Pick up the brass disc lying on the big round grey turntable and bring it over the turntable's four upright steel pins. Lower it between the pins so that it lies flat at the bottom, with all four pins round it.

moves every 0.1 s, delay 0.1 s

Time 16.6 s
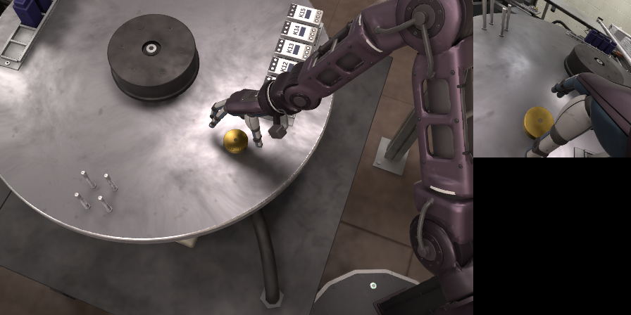C566 R500713360487597480411498545081t513489603i520589604m505590605r492534556l482532550e563616352

hold
R500500498t500511501i500492501m500488500
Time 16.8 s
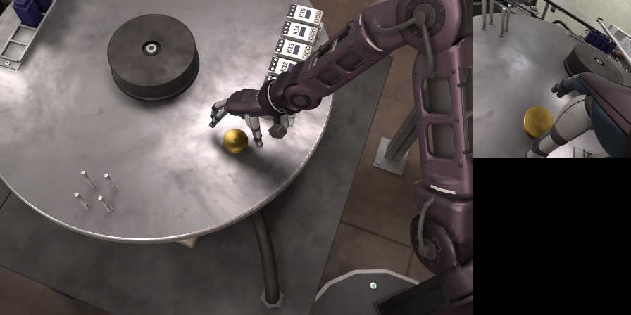C566 R500713360487597479411498545081t513489603i520589604m505590605r492534556l482532550e563616353

R499502497t500512501
R499504497t500507501
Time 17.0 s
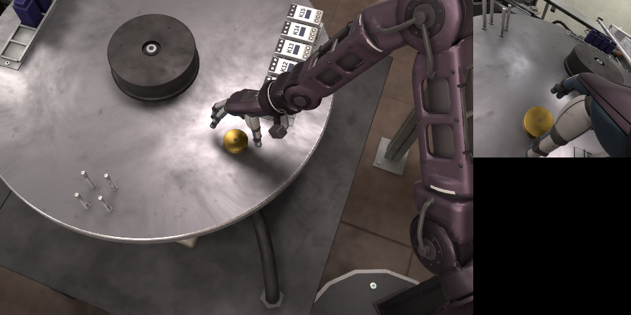C566 R500713360487597480411497545076t513495604i520584605m505584605r492534556l482532550e563616353

R499505497t500503500i500495500
R500504497t500505500i500497500m500498500r500500499l500501500
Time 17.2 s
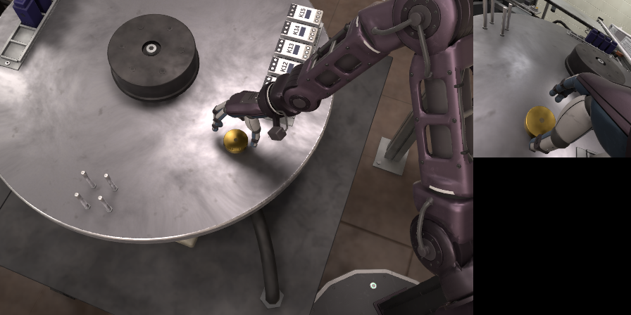C566 R500714360487597480411498545067t513500605i520581605m505578605r492534556l482532550e562616352

R500504497t500502500m500499500
R500504498t500506501i500497501m500497500l500500499
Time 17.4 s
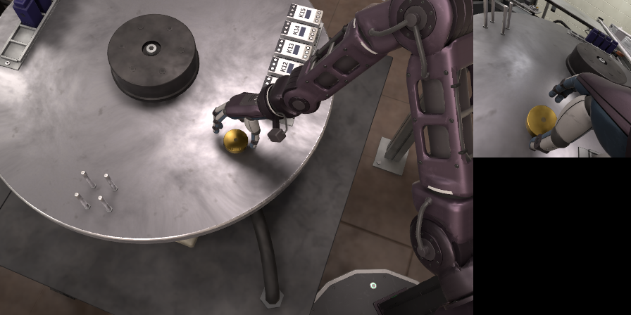C566 R500715360487597480411497545063t513502605i520578605m505577605r492534556l482533550e561616353

R499504498t500498500i500499500m500501500l501500500
R499504498m500501500l501500500
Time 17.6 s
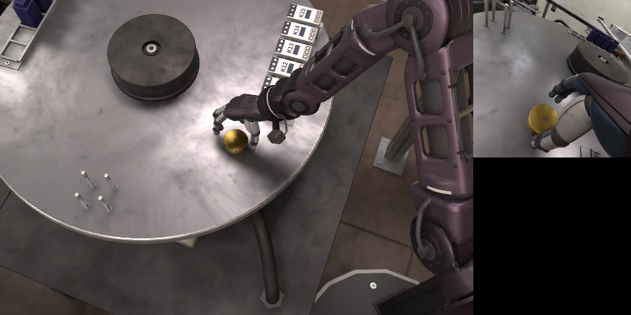C566 R500716359487597479411498545060t513504605i520577606m505576605r492534555l482533550e560617353

R500504498l500500501
R500504499
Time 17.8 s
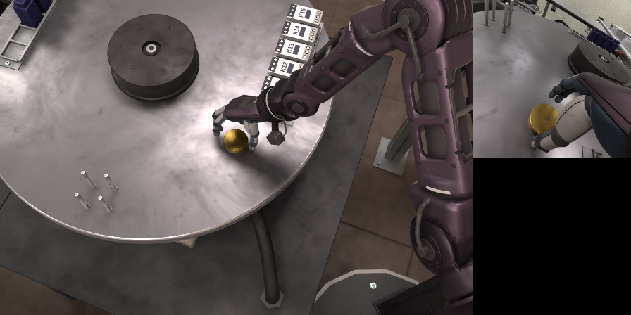C566 R500717359487597479411497545063t513502605i520577605m505577605r492534555l483533550e559617353

R500504499
R500503499
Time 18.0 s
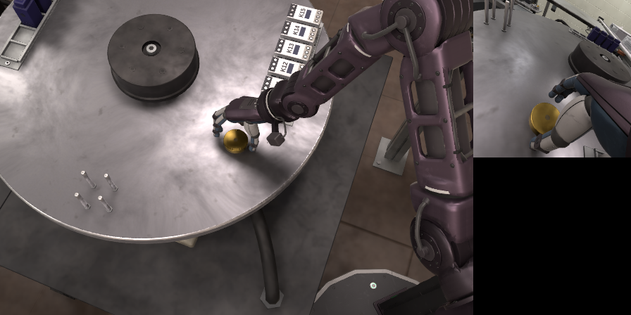C566 R500718359487597479411498545064t513501605i520577605m505577605r492534555l482533550e559618353

R500503499
R500503499
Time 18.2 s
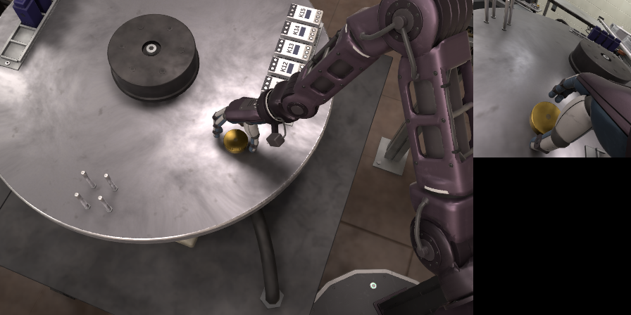C566 R500718359487597479411498545064t513501605i520577605m505577605r492534555l482533550e558618353

R500503499e502505503
R500503499
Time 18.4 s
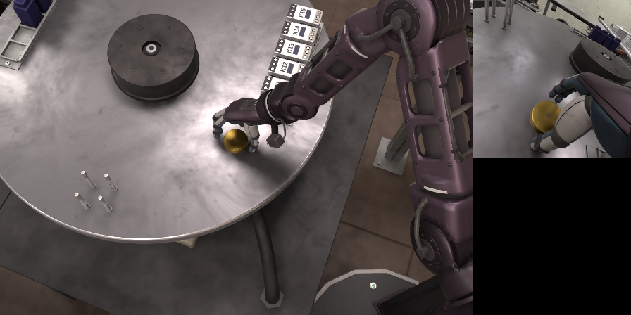C566 R500719359487597480411498545064t513501605i520577605m505577605r492534555l482533550e558619354

R500500499
R500499499
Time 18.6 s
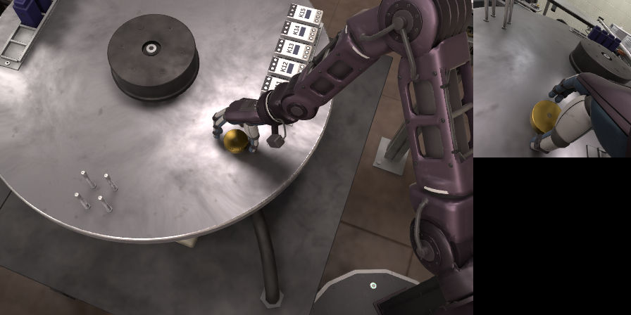C566 R500719359487597480411497545064t513501605i520577605m505578605r492534555l482533550e559620354

hold
hold
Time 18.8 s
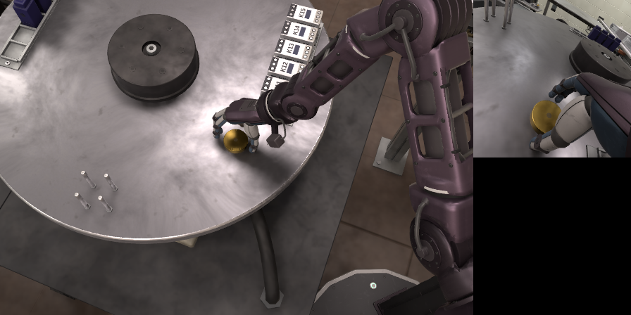C566 R500719359487597480411497545064t513501605i520577605m505577605r492534555l482533550e559620354

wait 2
R500500498t500502500i500498500m500498500
Rt500504500i500495500m500495500
Rt500504500
Rt500504500i500495500m500495500
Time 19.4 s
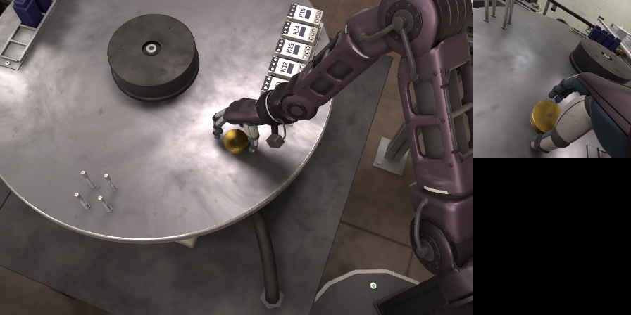C566 R500719359487597480411497545061t513502605i520575605m505576605r492534555l482533550e559619354

Rt500504500i500495500m500495500
Rt500504500i500495500m500495500
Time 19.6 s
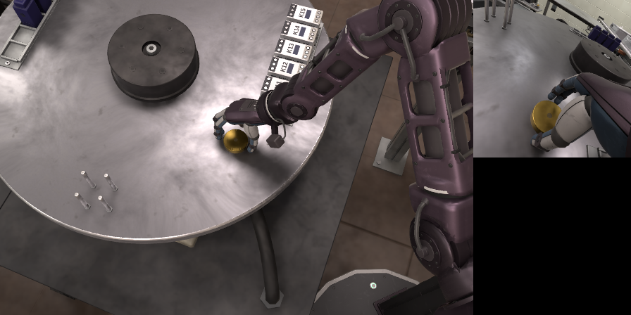C566 R500719359487597480411497545055t513505605i520572605m505573605r492534555l482533550e559619354

Rt500504500i500495500m500495500
Rt500504500i500495500m500495500
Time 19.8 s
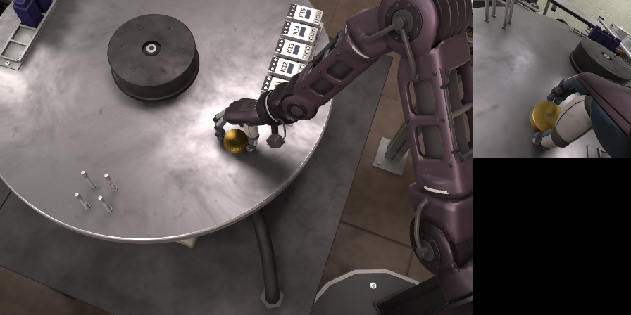C566 R500719359487597480411497545050t513507605i520569605m505571605r492534555l482533550e559619354

Rt500504500i500495500m500495500
Rt500501500i500499500m500499500
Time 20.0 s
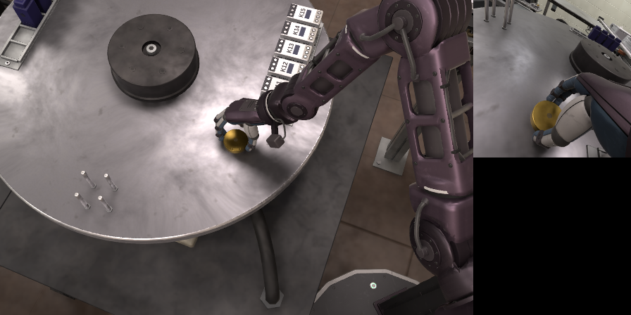C566 R499719359487597480411497545045t513509605i520566605m505568605r492534555l482533550e559619354

Rt500508499i500497499m500497499l500500499
Rt501515498i499494499m500494499r500500497l501500498
Rt501519497i499491499m500492498
Rl501500498
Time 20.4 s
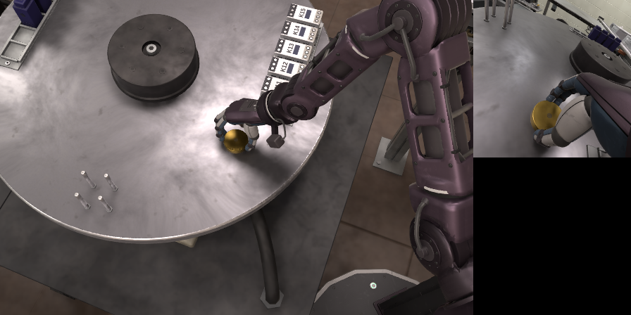C566 R500719359487597480411497545043t513511604i520566605m506568605r492534554l482533549e559619354

Rt501519497i499489498m499490498r500500498l501500498
Rr500500498
Rr500500498l500500498
Ri499490499r500500498l500500498
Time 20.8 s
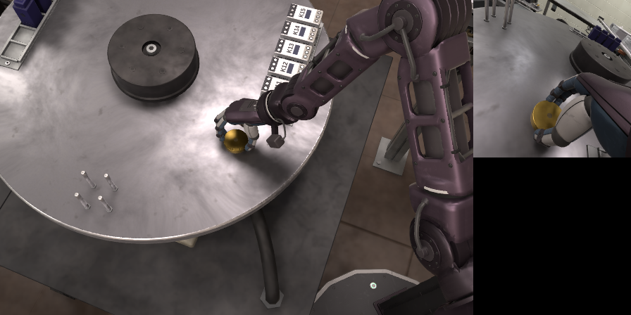C566 R500719359487597480411497545042t513511604i520565605m505567605r492534551l483533547e559619354

hold
Rr500500498l500500498
R501500500
hold
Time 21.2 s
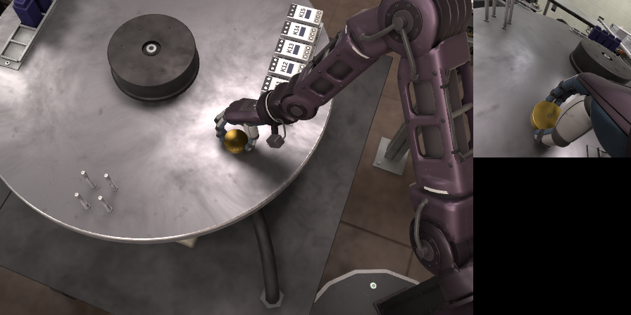C566 R500719359487597480411497545042t513511604i520565606m505567605r492533550l482533545e559619354

hold
Ri499490498r500501499l500501499
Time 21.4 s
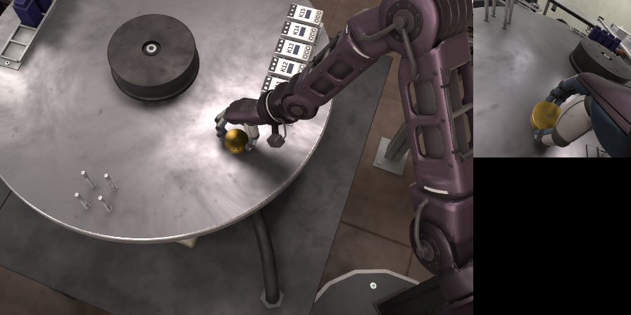C566 R500719359487597480411497545042t513511604i520565606m505567605r492533549l482533544e559620354

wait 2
R497500496498501502500
R494500492495503504500r500501499l500501499
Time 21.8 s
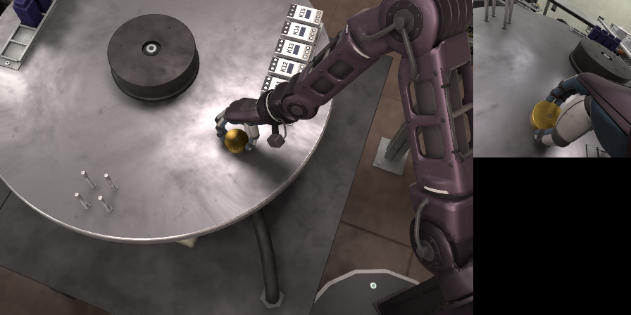C566 R500719359487597479411497545042t513511604i520565605m505567605r492534548l482534543e559620354

R490499488490504507500
R487499485488505509500
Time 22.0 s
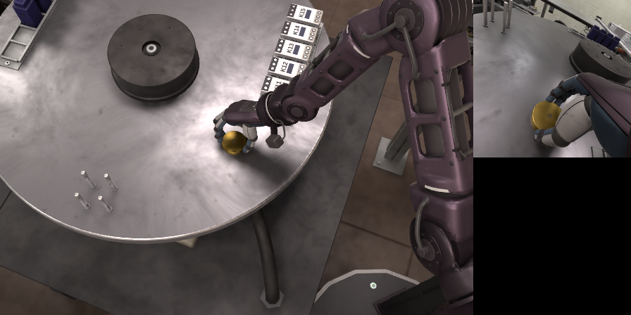C566 R498719357483595475412496548042t513511604i520565605m505567605r492535547l482534543e559621355

R487500486487506511500
R490502488486507511500
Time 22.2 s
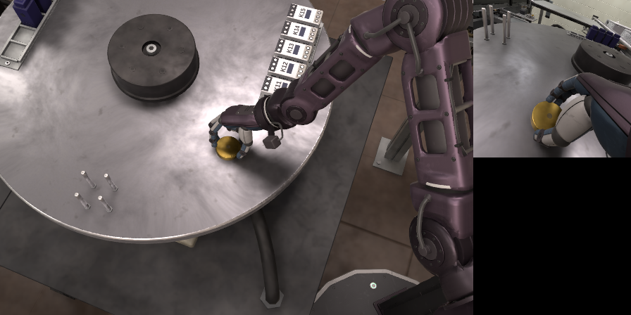C566 R495719354475591467414495551042t513511604i520565605m505567605r492535547l482535542e562624358

R492502490486507511500
R494503492487506511500
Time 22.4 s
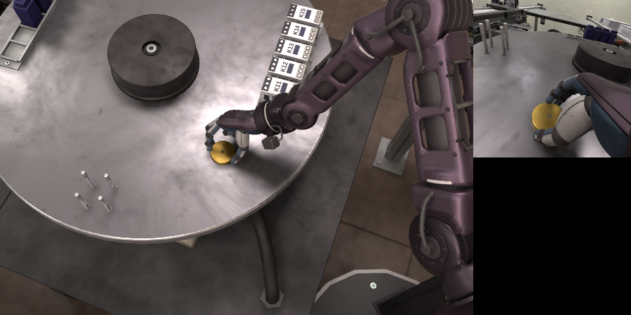C566 R493719352466585460417494556041t513511604i520562605m504567605r492535547l482535542e564628362

R496504493487506512500i499496500m501489498r499501500
R498504495488506512500
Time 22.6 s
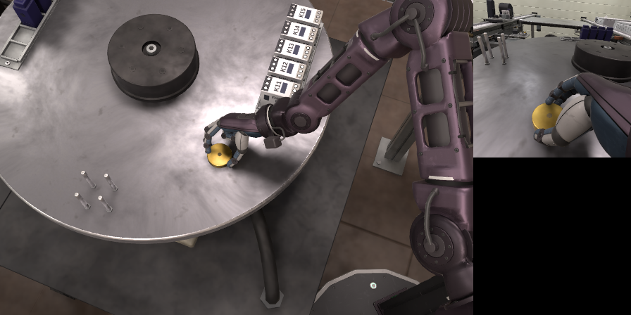C566 R492719351458578454421492560040t513511604i520561605m504567605r492535547l482535542e567633365

R499503497490505509500
R499502497493503506500
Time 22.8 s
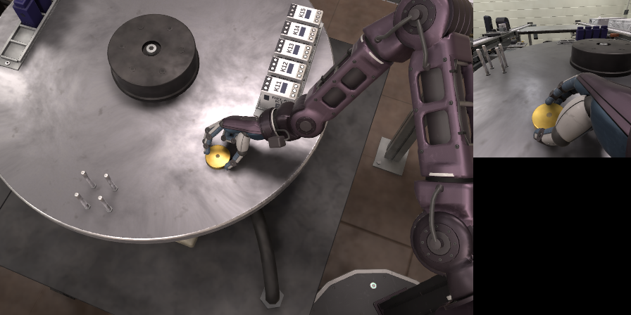C566 R491719350449570450424491564040t513512604i520561605m505568605r491536547l482535542e570639368

R499497497
R500490498499500501500
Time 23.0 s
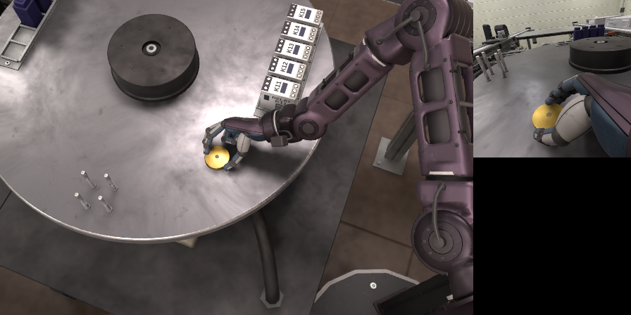C566 R491719350446566448425491566040t513512604i519561605m505568605r491536547l482535542e572642369

R499479499
R498470498500498500500
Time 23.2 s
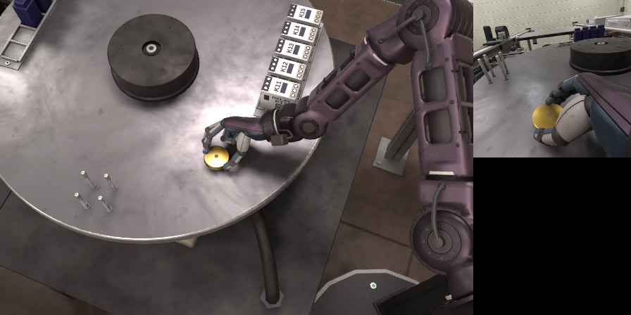C566 R491717350446565447425491566040t513512604i519561605m505568606r491536547l482535542e573641369

R492464496500491500500
R484462494500485499500
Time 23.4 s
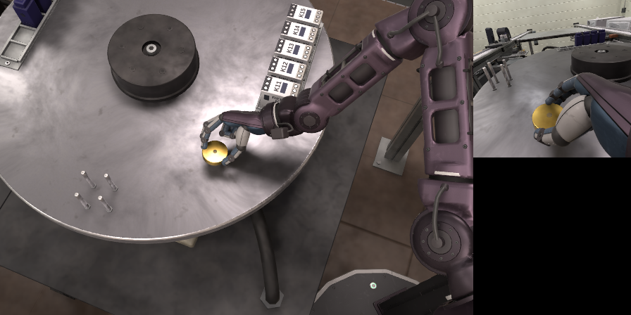C566 R490710349447566446424492564040t513512604i519561605m505568606r491536547l482535542e575637368

R472467492501484499500
R462474489501484499500
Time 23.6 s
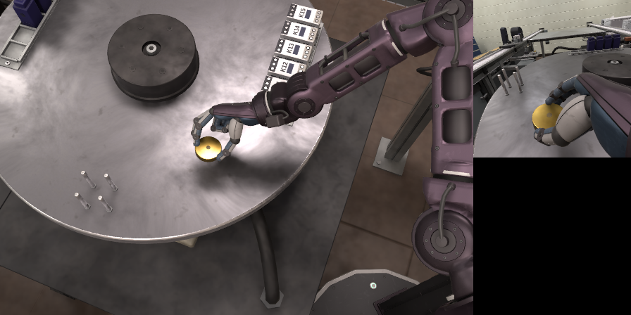C566 R486702348454566440417492555040t513512604i519561605m505568606r491536547l482535542e580638368

R454482484500484499500
R452487483500486499500
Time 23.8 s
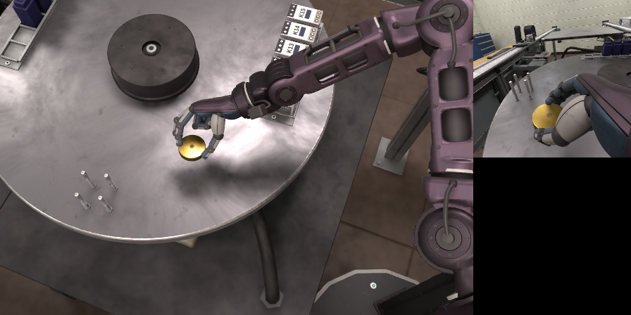C566 R478698345462567436411493545040t513512604i519561605m505568606r491536547l482535542e579645370

R451492481500488500500
R451495481501488500500
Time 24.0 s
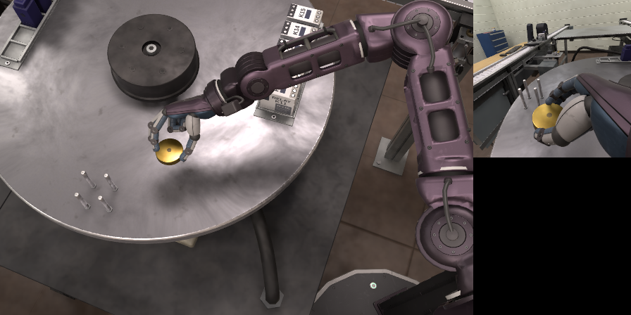C566 R468696342469567432407494536040t513512604i519561605m505568606r491536547l482535542e571653372

R450498481501489500500
R450501481500489500500
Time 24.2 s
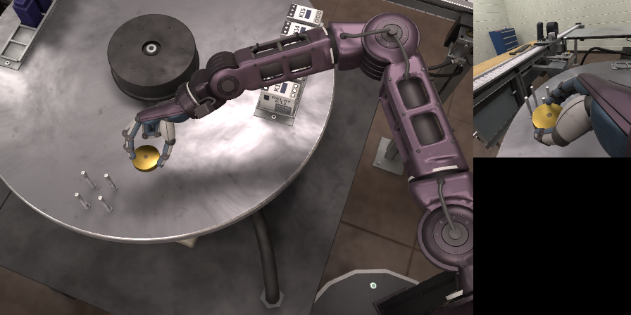C566 R458695338476567430404494527040t513512604i519561605m505568606r491536547l482535542e561660372

R451504482500488500500
R454505483501488500500
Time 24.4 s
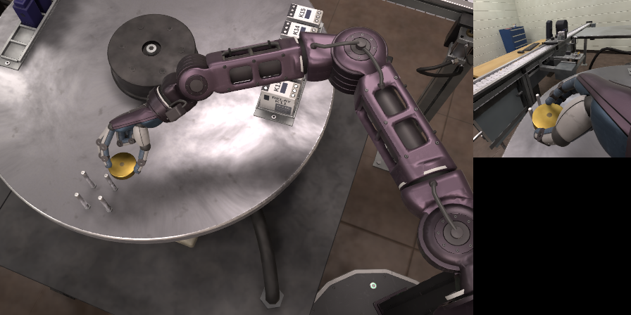C566 R448696334482567428402494519040t513512604i519561605m505568606r491536547l482535542e549665368

R465507487501489500500
R478507490501491500500
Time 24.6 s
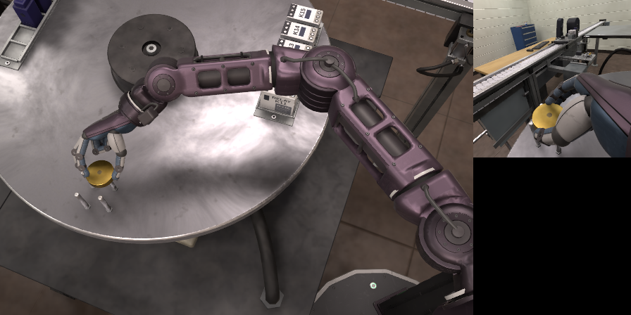C566 R439697331489567427401495510040t513512604i519561605m505568606r491536547l482535542e537669362

R490505495501494500500
R497502498501496500500
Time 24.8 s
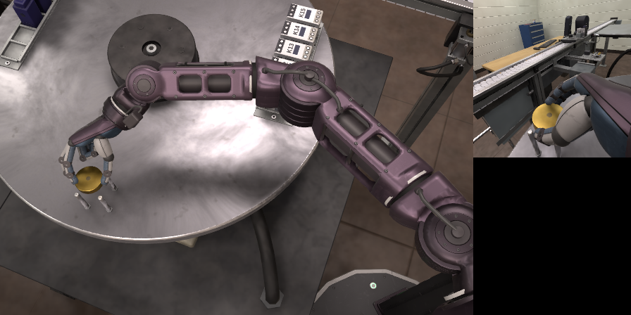C566 R435699329494568427400495504040t513512604i519561605m505568606r491536547l482535542e529671357

hold
R501500499
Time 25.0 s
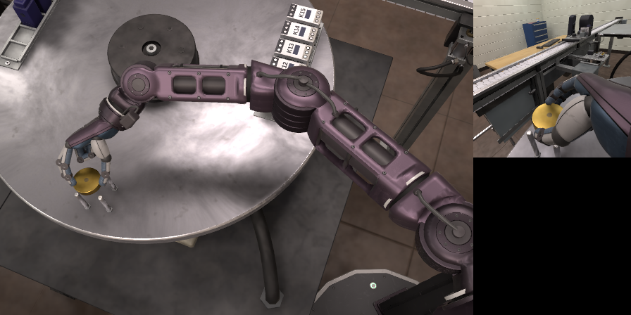C566 R435699329496568427400495501040t513512604i519561605m505568606r491536547l482535542e527672355

hold
hold
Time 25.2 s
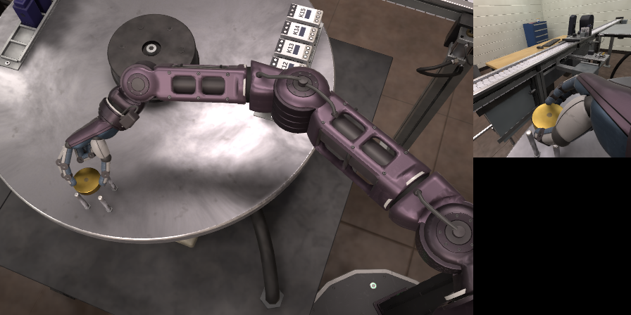C566 R435699329496568427400495501040t513512604i519561605m505568606r491536547l482535542e527672354

Rt500517497m500488497
hold
hold
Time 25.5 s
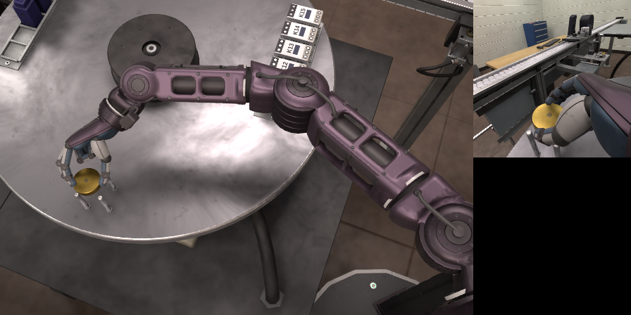C566 R435700329496568427400495501040t513512604i519561605m505568606r491536547l482535542e527672354

R502498500
hold
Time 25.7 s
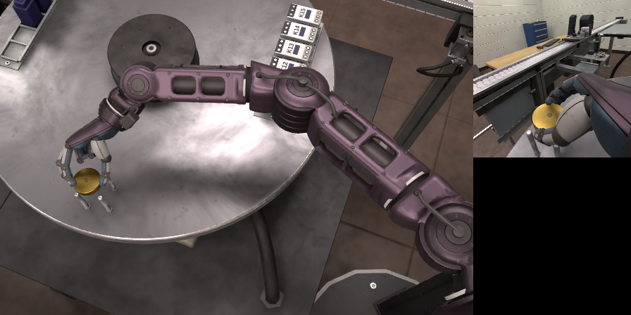C566 R435700329496568427400495501040t512512604i519561605m505568606r491536547l482535542e527672354

hold
R502498499
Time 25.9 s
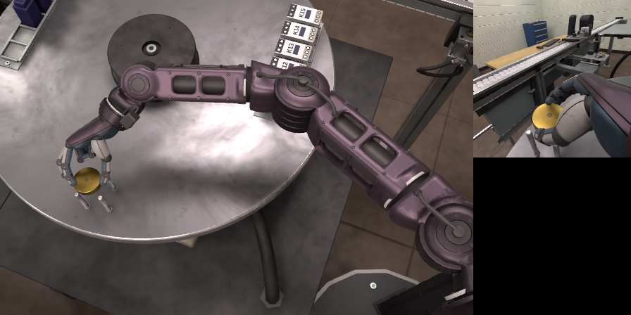C566 R435699329495568427400495502040t512512604i519561605m505568606r491536547l482535542e527672354

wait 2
R502500498
R504501497
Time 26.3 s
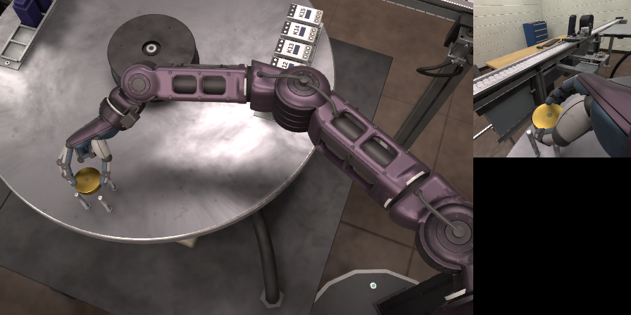C566 R435699329495568427400495502040t512512604i519561605m505568606r491536547l482535542e527672355

R503501497
R502502498
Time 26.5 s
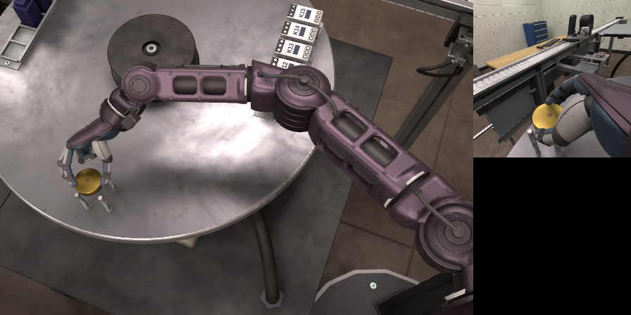C566 R435700329495568427400495502040t512512604i519561605m505568606r491536547l482535542e527672355

R502503499
R502505500
